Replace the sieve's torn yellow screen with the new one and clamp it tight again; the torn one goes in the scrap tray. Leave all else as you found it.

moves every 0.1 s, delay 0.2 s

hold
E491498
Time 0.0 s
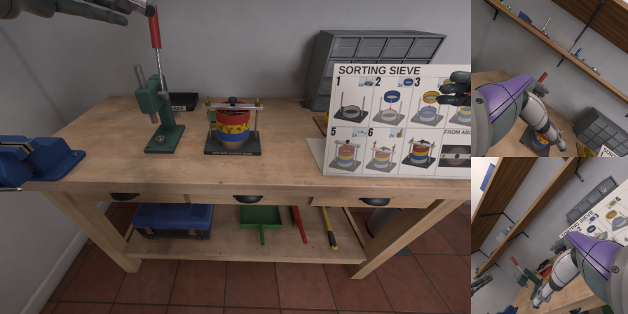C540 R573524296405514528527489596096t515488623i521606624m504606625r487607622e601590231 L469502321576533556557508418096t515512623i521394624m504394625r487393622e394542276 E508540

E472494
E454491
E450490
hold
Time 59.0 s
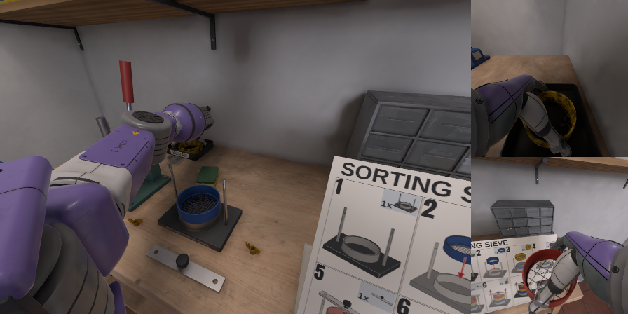C530 R599526231471587539580500560096t518480620i521601623m503601623r486597620e588526136 L449594436507585552599499489096t520521619i522390622m504382623r487386618e454542336 E552530

L500492500t495501498i499496496m500501495r501497496
L500484500t497508494i499494495m500494492r501495495e496489498
L502477499500501500500t499513491i500486490m500490491r500490492
L507475499t498509493i500489491m500490493r500492494
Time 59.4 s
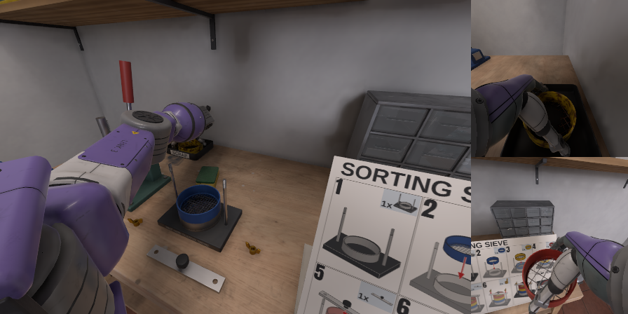C530 R599526231471587539580500560096t518480620i521601623m503601623r486597620e588526136 L449594436506585552599499489096t518519620i521389622m504385623r487386618e454541336 E552530

L516478498499503500500t499504496r500493495
L527482496499505500500t499502498r500496497
L536489491498507501500i500499499
L544494485498510501500t500501499
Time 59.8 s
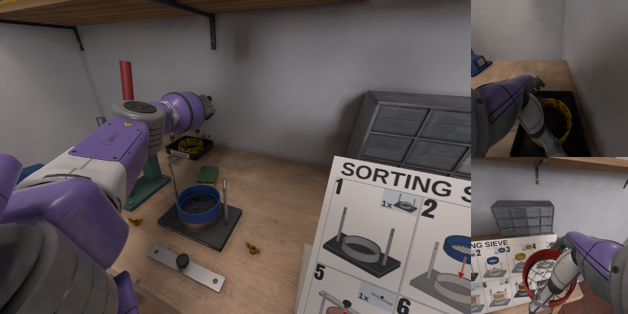C530 R599525231471587539580500560096t518480620i521601623m503601623r486597620e588526136 L453584435508586551599499487096t515531611i521375611m504374612r487375610e453536335 E552530

L547496478498513501500
Re500500500 L547496470499516501500e481494495
L545495462499518500500
L540494457499519499500
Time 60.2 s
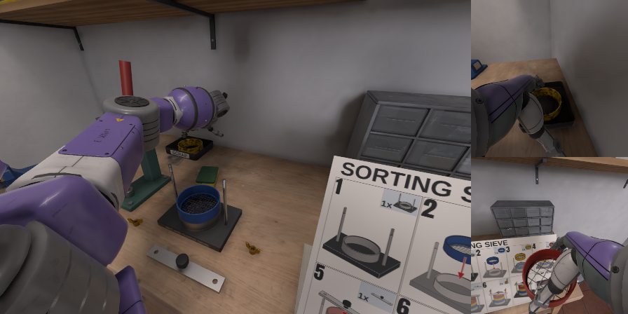C530 R599525231471587539580500560096t518480620i521601623m503601623r486597620e588526136 L467580431512587548597500476096t515533610i521374610m504373612r487373608e450534335 E552530

L538492454499520499500
L539491451499521500500
L539491451499521500500
L539491452499522500500
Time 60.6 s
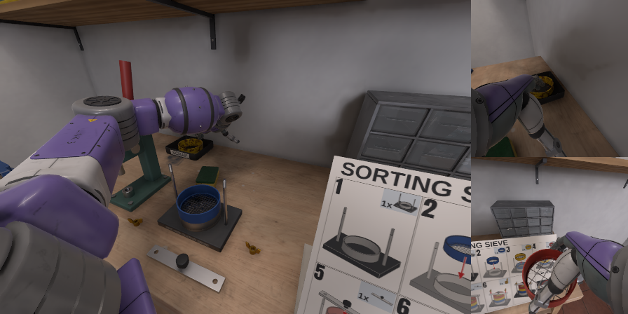C530 R599525231471587539580500560096t518480620i521601623m503601623r486597620e588526136 L488577412525587542586500449096t515533610i521374610m504373612r487373608e439534331 E552530

L538492453499521500500e493498496
L539491452499521500500e497495497
L540491451499522499500
L539492453499521500500
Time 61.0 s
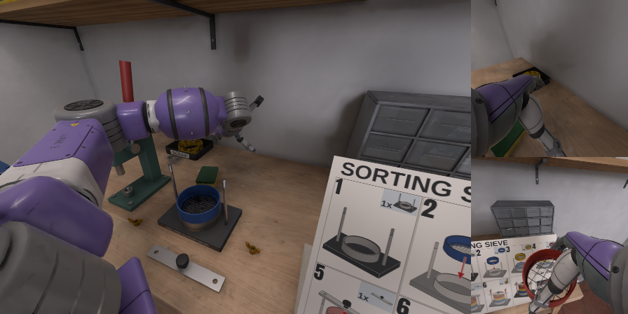C530 R599525231471587539580500560096t518480620i521601623m503601623r486597620e588526136 L503574394535587535570501428096t515533610i521374610m504373612r487373608e434534329 E552530

L540493454499522500500
L541494455499523500500
L541496458499524500500e512492504
L541499462499526500500e512492504
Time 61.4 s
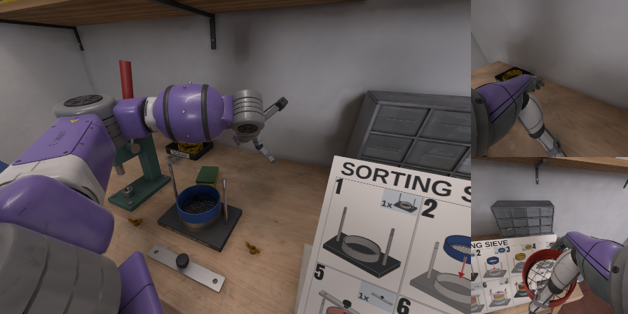C530 R599525231471587539580500560096t518480620i521601623m503601623r486597620e588526136 L522569371544587521542501409096t515533610i521374610m504373612r487373608e436532330 E552530

L542502466499529499500e513495504
L542505469499531499500e513497504
L543506472499533500500e516495504
L544507472500534500500
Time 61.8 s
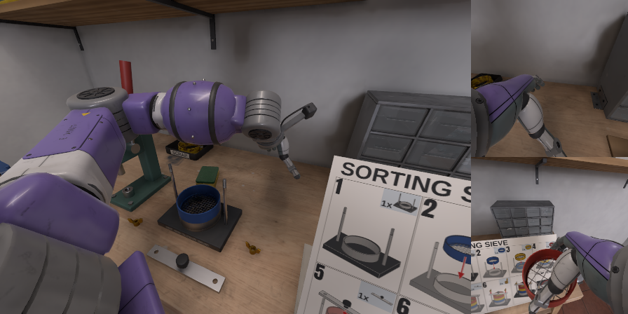C530 R599526231471587539580500560096t518480620i521601623m503601623r486597620e588527136 L540569354548588503505500400096t515533610i521374610m504373612r487373608e442530332 E552530

L545506472500535499500
L544506473500535499500
L544507473500535499500
L545507473499534499500e539497504
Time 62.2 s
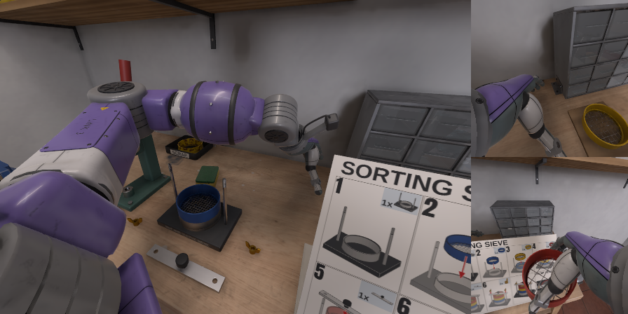C530 R599525231471587539580500560096t518480620i521601623m503601623r486597620e588526136 L558571341543588479458500409096t515533610i521374610m504373612r487373608e450527334 E552530

L544508474499532499500e543499502
L541509476500528499500e545505500
L533512480500523499500e539511499
L526511484500518499500e531511498
